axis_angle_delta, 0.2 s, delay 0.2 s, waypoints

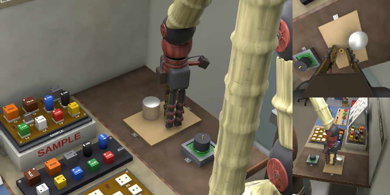R 560 12 875, 0 0 -100, 100 0 0, 34. Camera -397 452 1744, 74 -28 -61, -33 -94 3

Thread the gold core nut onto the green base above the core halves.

position: -0.1 0.0 -0.1; rotation: -0.97 0.17 -0.16 0.4; gripper: 1.3
